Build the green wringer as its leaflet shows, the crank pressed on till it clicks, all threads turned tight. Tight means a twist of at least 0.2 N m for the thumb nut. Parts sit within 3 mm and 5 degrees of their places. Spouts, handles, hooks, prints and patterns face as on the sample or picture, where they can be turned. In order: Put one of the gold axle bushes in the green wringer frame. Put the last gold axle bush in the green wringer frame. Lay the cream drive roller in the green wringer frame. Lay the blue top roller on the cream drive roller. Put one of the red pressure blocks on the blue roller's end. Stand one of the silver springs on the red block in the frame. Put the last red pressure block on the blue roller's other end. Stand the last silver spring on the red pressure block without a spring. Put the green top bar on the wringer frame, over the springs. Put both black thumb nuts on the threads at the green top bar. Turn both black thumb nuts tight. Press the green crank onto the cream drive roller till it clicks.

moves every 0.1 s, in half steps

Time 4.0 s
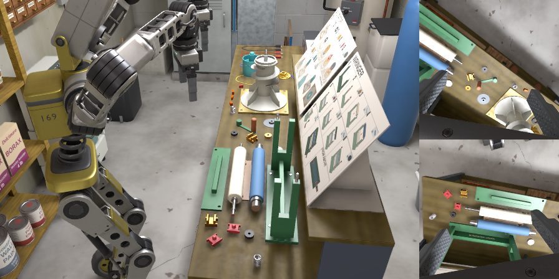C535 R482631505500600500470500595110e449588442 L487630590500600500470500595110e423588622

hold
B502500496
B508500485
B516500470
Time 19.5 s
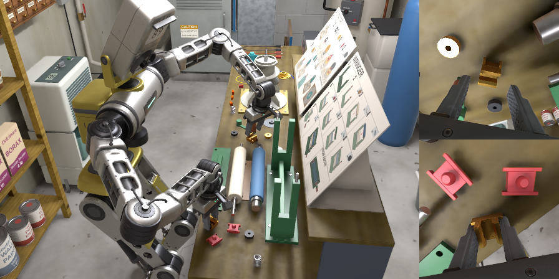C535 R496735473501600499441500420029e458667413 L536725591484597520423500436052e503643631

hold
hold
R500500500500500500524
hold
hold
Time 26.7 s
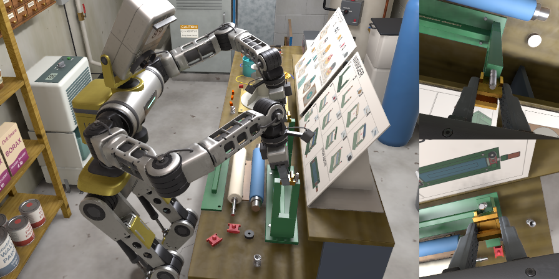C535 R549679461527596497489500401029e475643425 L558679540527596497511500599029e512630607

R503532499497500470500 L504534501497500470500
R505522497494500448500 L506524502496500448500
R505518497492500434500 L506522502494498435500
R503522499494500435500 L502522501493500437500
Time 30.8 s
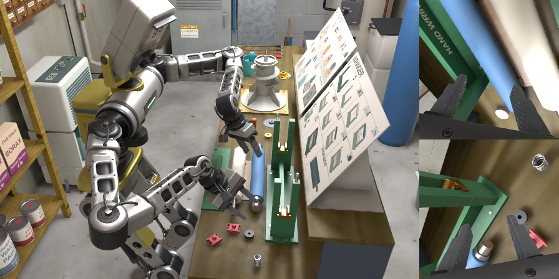C535 R524708461564577505436556448048e442663406 L531712534539592497435529570060e516653608

R446536491566562530500 L449532481479428546500
R446536491563564531500 L451532482486428544500
R447534489558568534500 L457530484491434539500
R449534490556570535500 L465524486493446534500
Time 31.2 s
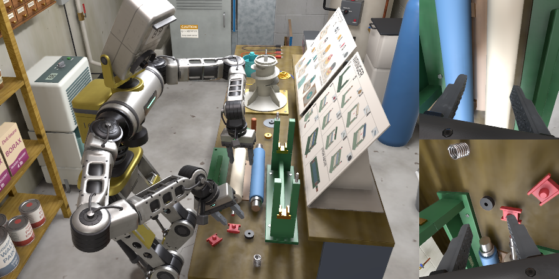C535 R512716459549586515413547513048e433663404 L522718530509600500404509526060e517659603

R449532490551570536500 L475516492497462522500
R451530490547570536500 L485510495499478515500
R457524490541564536500 L492506498500490506500
R465518493532554531500
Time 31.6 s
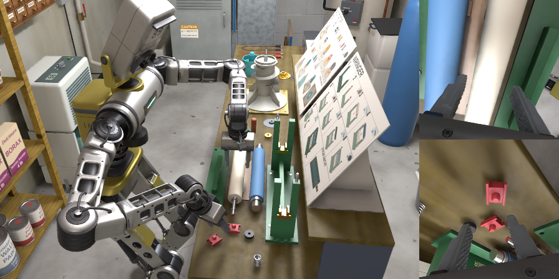C535 R502722457535591524425512565048e425661403 L519720529500600500401500511060e517663602

R477512494520538521500 L502500501
R486508498513522513500
R494504500506510506500
R498500499
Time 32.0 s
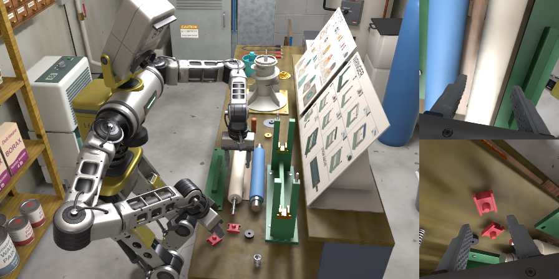C535 R499723457531591527435499576048e423661403 L519720529500600500401500511060e517663602

L500500500
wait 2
L500506500
L500514500
L501526498
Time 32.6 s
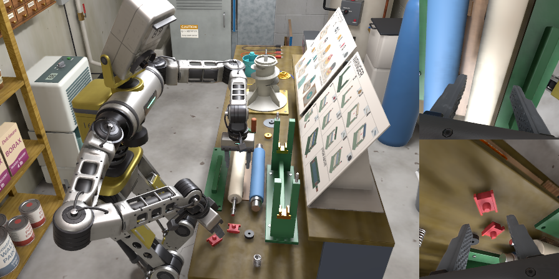C535 R500723457531591526435500576048e423661403 L519722529500600500401500511060e517663602

L501534498
L500538500
L500536500
L498528499
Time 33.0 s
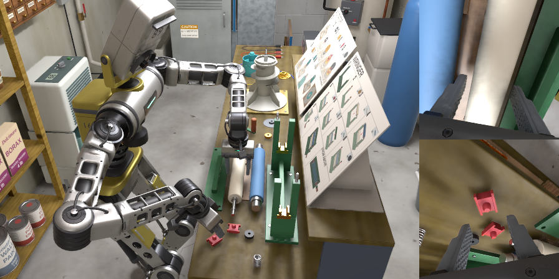C535 R500723457531591526435500576048e423661403 L519728529500600500401500511060e516667601

L500516500
hold
L500502500
hold
hold
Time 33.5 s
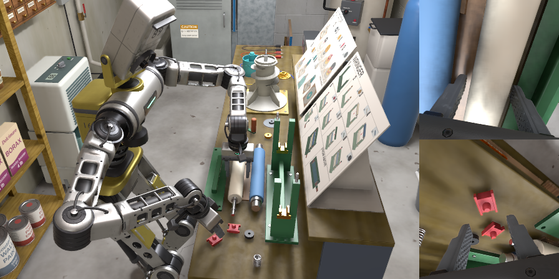C535 R500723457531591526435500576048e423661403 L519731529500600500401500511060e516668601

L500500500500500500478
hold
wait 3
L500496500
L500490500
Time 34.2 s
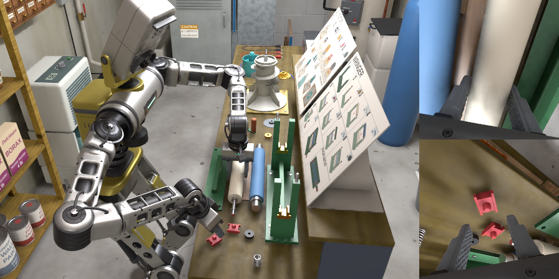C535 R500723457531591526435500576048e423661403 L519731529500600500401500511047e516668601

L500476500
L498454499
L497428495499500496500
L493404489498500493500
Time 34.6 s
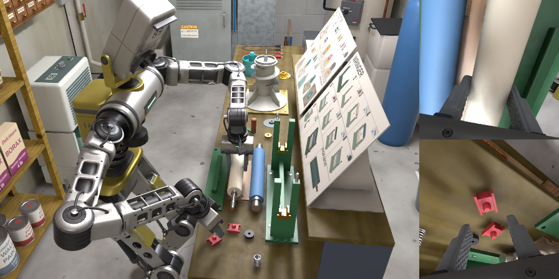C535 R500723457531591526435500576048e423661403 L518722529501600500401501511047e517665601

L491390482499500489500
L492384474498500487500
L499382466497500482500
L511382459496500480500
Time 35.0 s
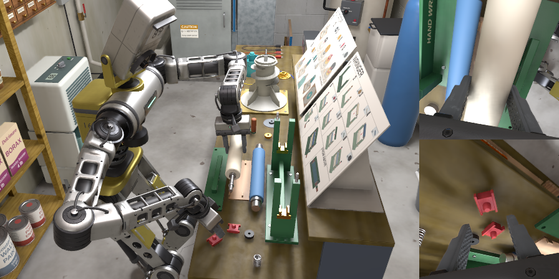C535 R500723457531591526435500576048e423661403 L518698523513599499401513511047e518652596

L526386454497500478500
L540394448497500478500
L559406443495500475500
L575420445496500473500
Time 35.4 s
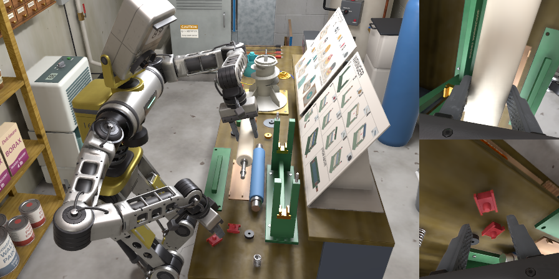C535 R500723457531591526435500576048e423661403 L528677512529596497405529510047e518639585

L591438448497500472500
L600456453497500472500
L599476461496500473500
L590486470497500478500
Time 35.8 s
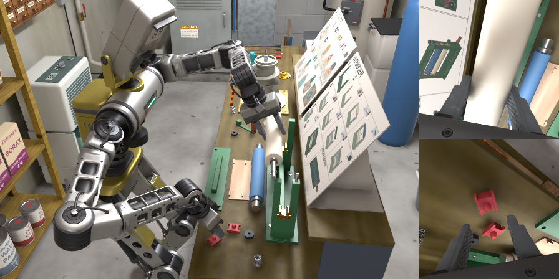C535 R500723457531591526435500576048e423661403 L548670502546588495412547510047e516634576

L564494483497500484500
L539496492497500489500
L516498497
hold
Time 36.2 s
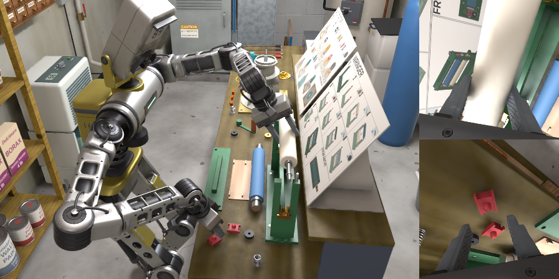C535 R500723457531591526435500576048e423661403 L556671500551586494415552509047e515635573

hold
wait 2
L499500502
L497510501
L497532501501500498500
